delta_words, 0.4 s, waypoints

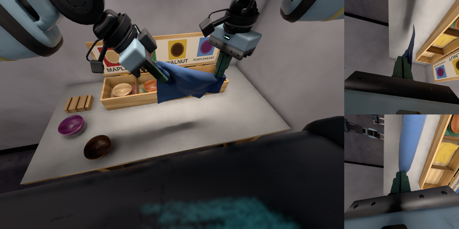R 154 229 325, 0 100 0, -55 0 84, 2. L -27 210 273, 55 83 10, -19 1 98, 2. Base. Head -12 55. Camera 550, 0 82 57, 100 0 0

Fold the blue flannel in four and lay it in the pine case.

R left 17 down 25 near 3 cw 14 close 2 L left 19 up 41 near 1 tipnear 2 tipleft 11 close 2 B500500500
